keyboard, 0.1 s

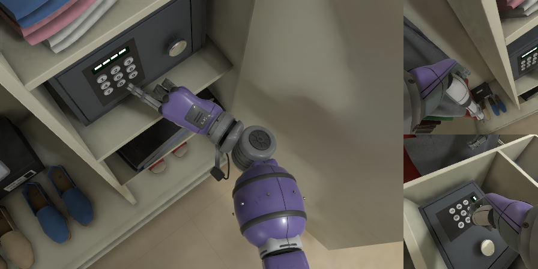R -85 784 328, -55 50 67, -65 -76 3, 0, tips 33 78 95, 28 107 124, 5 40 64, -10 37 59. L -308 558 129, 0 100 0, 61 0 -80, 96, tips 15 12 123, 21 -106 124, 4 -106 125, -13 -107 122. Camera 1620, 0 96 29, 100 0 0

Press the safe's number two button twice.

R> a4 w6
